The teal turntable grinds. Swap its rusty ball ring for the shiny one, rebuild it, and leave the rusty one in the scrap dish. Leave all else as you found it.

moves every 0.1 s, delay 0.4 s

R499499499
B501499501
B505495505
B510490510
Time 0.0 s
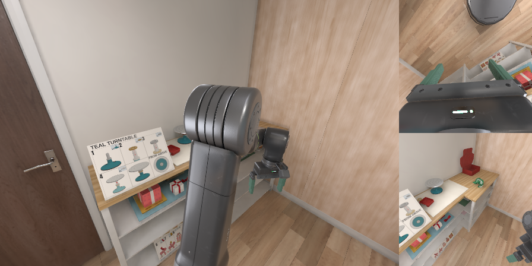C524 R570616370500600500400500490110e512517309

B515485515
B520480519
B525476524
B530472528
B534469532
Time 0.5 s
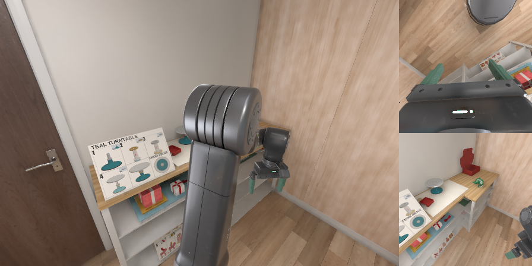C524 R570615370500600500400500490110e512517309

B538465536
B541462540
B544459542
B547457544
B549455547
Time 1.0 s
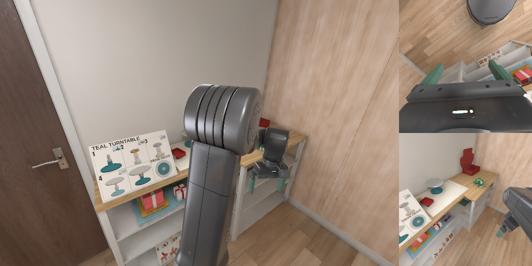C524 R570615370500600500400500490110e511517307

R499500501 B551454549
B552453549
B552452549
B553452550
B553452550
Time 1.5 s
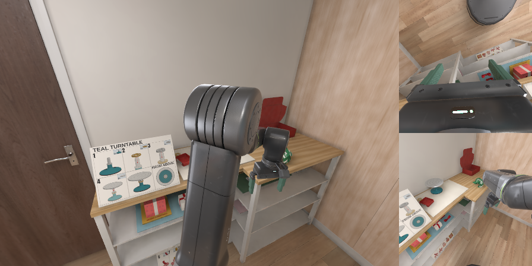C524 R570616370500600500400500490110e511517306

B551453549
B549455547
B548457545
B546458543
B542461541
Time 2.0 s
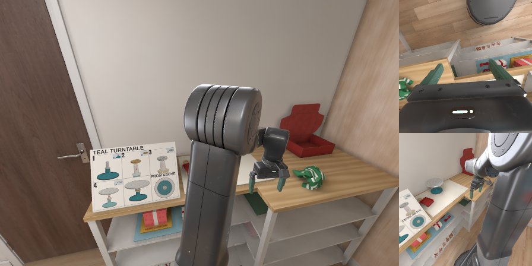C524 R570616370500600500400500490110e510517306

B538464537
B535467533
B531471530
B527475526
B522479521
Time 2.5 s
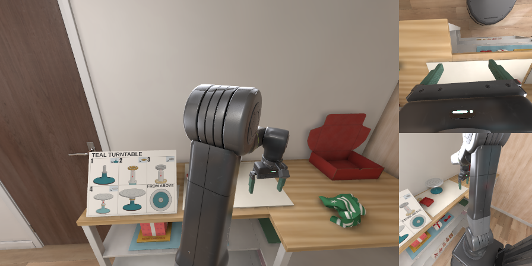C524 R569616370500600500400500490110e511517306

B517483516
B512488512
B507493507
hold
hold
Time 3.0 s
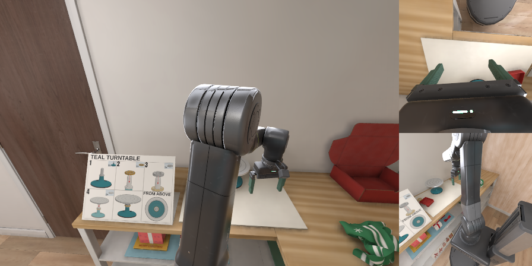C524 R569616370500600500400500490110e511517308

R498502502501503505460
R498505506501505511460
R498506508502507515460
R496505509503508516500
R496505509503508516465
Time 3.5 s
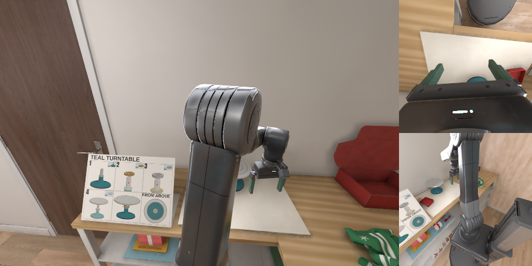C524 R570616370499600500400499491110e512517309

R496506509503508516500
R497506509504508516500
R496505510504508515500
R496504510504509515500
R497504510505509515500
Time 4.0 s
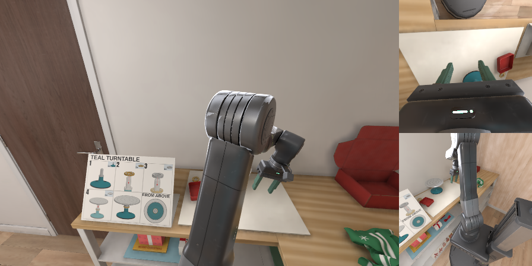C524 R568620376468595507405468505060e523522317

R497504510505509515500
R497504510506509515500
R498504510506509515500
R498503510506510515500
R498503510506510514500
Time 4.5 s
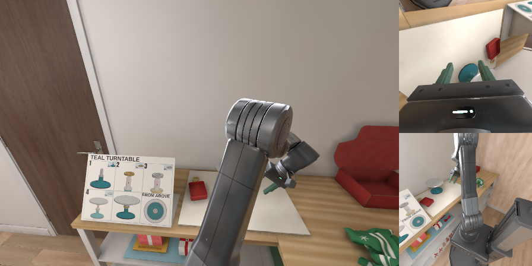C524 R567622381447582520419444515060e531526321

R498503510507510514500
R498503511507510513500
R499503511507510513500
R499503511507510513500
R499503510508511513500
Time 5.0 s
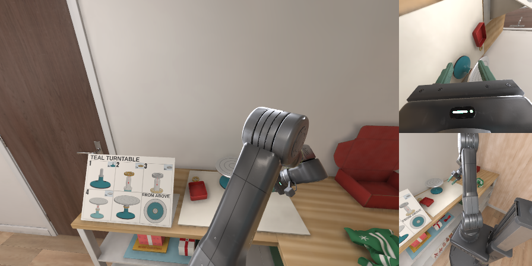C524 R566624387432562540441422521060e541531323

R499502511508511512500
R500502511508511512500
R500502511508511512500
R500503510508512511500
R500502511509512511500
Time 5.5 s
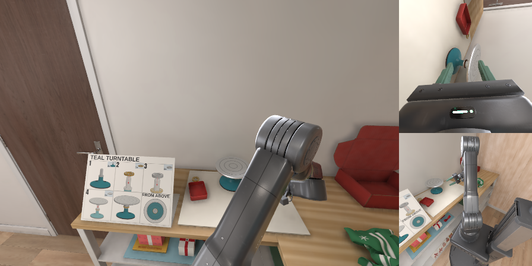C524 R566626393430537560466408518060e550536324

R500501510509512511500
R500500509508511509500
R499499508506509507500
R499499504504505504500
hold
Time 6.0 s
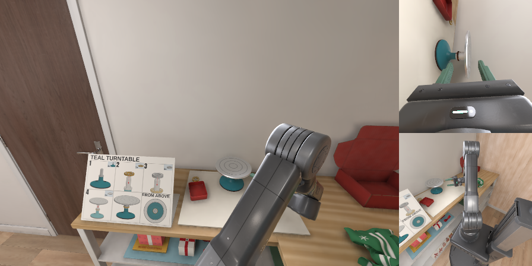C524 R566628400439511579491401507060e557541326

R499500499500501500500
hold
hold
hold
hold
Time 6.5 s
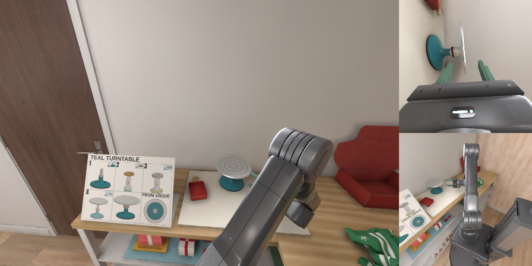C524 R566628403448500585500400500060e560544327

R498499500
R497498500
hold
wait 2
R494501510
R488502521
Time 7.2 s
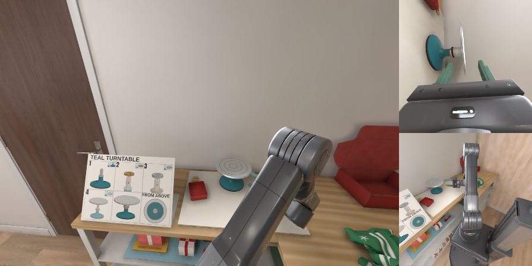C524 R566628403449500586500400500060e559544327

R482502529
R481501531
R483500526
R488499519
R493499509
hold
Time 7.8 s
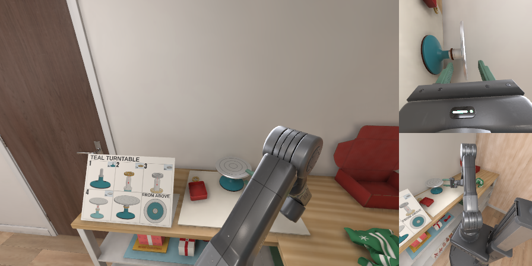C524 R561629411448500586500400500060e557545332

R499499499
hold
R499499499500500500460
R499499499500500500460
R499499499500500500460
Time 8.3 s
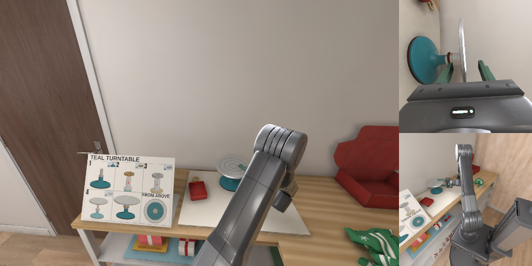C524 R556629420449500586500400500060e554546337

hold
R499499499500500500460
R499499499500500500476
hold
hold
R499499499
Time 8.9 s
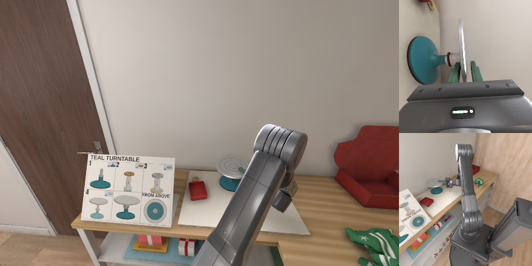C524 R556629420449500586500400500020e554546337

hold
R499498499
R499492499
R499484499
R499474499
R499470496
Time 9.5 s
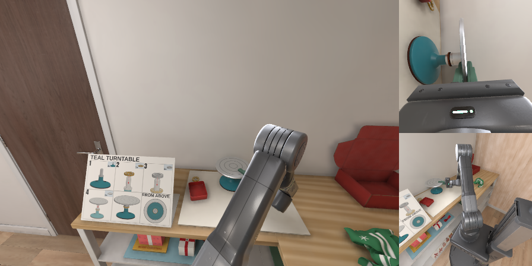C524 R556629420449501586500400501008e554546337

R501475481
R502483465500500499500
R504491455498500498500
R503498451498499498500
R503506451498499499500
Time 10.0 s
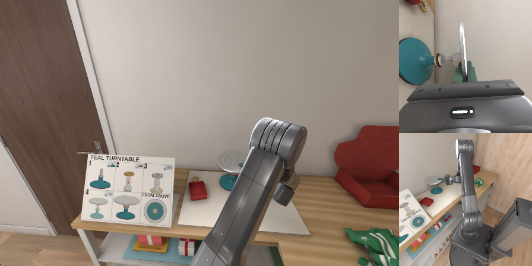C524 R556619419449502586499400502008e549540332

R504512452498500499500
R503519455498500498500
R502527459497500498500
R502535466497500499500
R502540474498500499500
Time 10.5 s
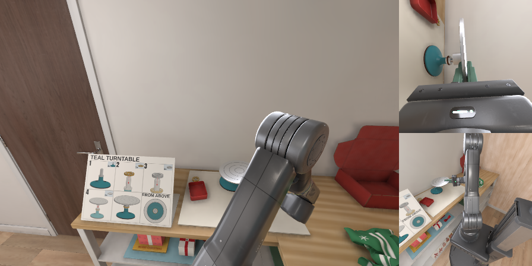C524 R558619394448509585495400508008e547532319

R500540484498500499500
R499534492498500499500
R499522497
R499511499
R499504499
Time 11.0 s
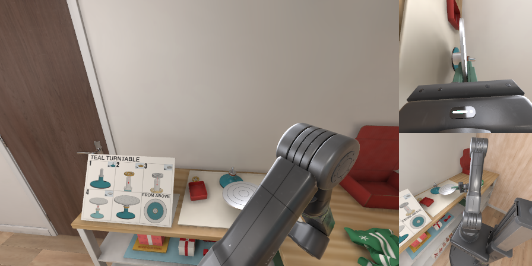C524 R560637376449517584491401515008e557537314

R499500499
hold
hold
R499499500500500500540
R499499500500500500540
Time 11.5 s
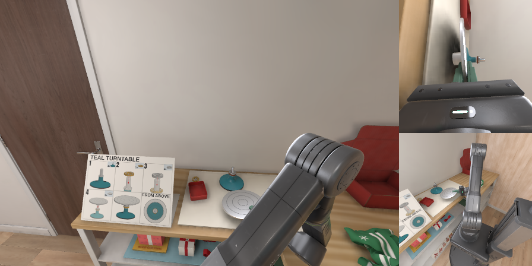C524 R560646375449520584490402517008e565544317

R499499499501500500540
R499500499501500500540
R499500500501500501522
hold
R499499500500500500500
hold
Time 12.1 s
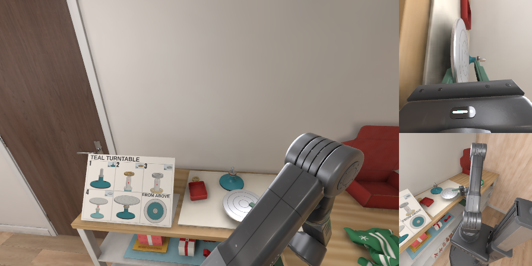C524 R560646374449520584490402517048e565544317

R502498494
R508496485
R515494474
R520492466
R517488470498497500500
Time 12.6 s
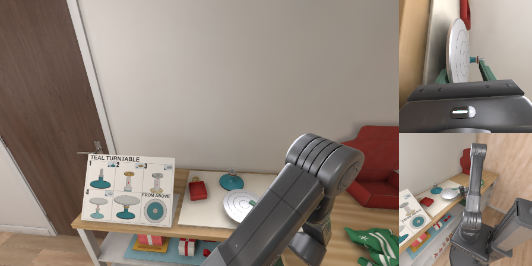C524 R560646374449519584490402517064e565544317

R509482482493492500500
R501480496489488500500
R496479508487487500500
R494481515487488499500
R492484518487488498500
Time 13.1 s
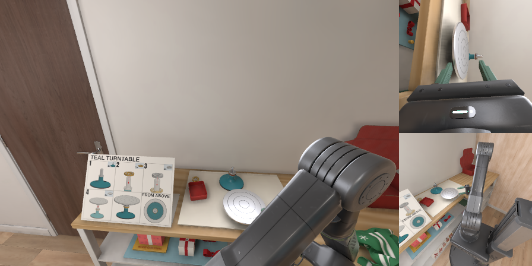C524 R569640360445523580490403521064e564540307

R491487521486488498500
R491489523486489497500
R491491523486490495500
R490491523487491494500
R490492524487491493500
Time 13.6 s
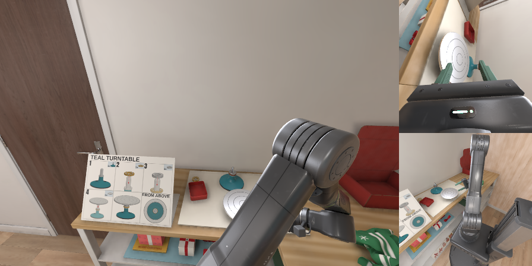C524 R567631366430540559482410539064e554534312

R491493525486492492500
R491493526487493490500
R491494527488493489500
R491495528488494488500
R491495528489495487500
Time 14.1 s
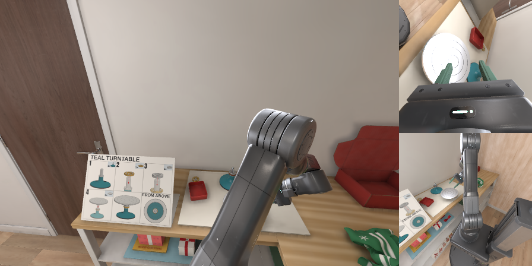C524 R562627381428562530462428558064e542531324

R491495529490496486500
R491496530491497485500
R491497531493497484500
R492497531495498483500
R492498532496499483500
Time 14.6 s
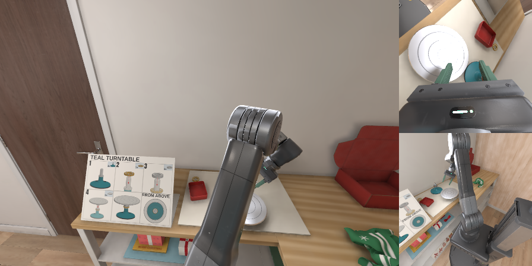C524 R558624395441580508443451566064e534532332

R492499533497499482500
R492501534500500482500
R491502534502501482500
R492506530503501483500
R494511524504501486500
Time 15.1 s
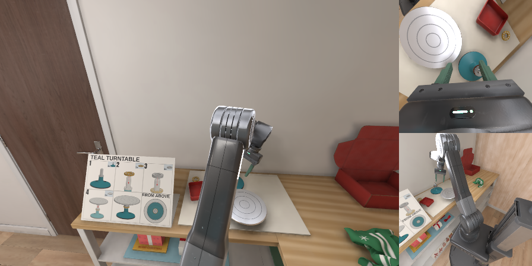C524 R554623413468595495430480568064e524534342

R497510515504501490500
R499505505
hold
hold
hold
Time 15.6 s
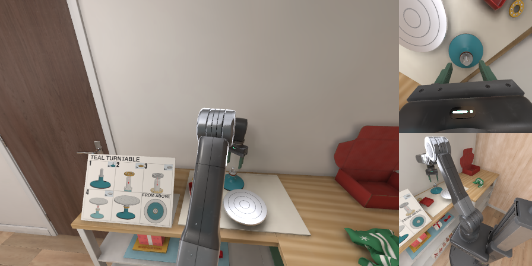C524 R551627429498600499427499569064e515537350

hold
hold
R500499498
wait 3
R499514499
R499528499
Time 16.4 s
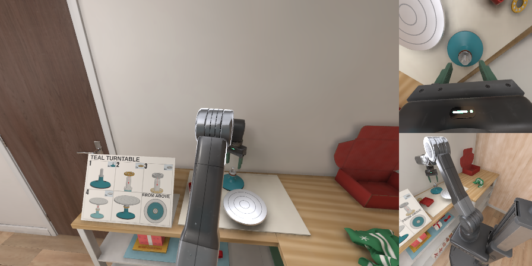C524 R551628430500600500428500569064e514537350

R499528499
R499519499
R499509499
hold
hold
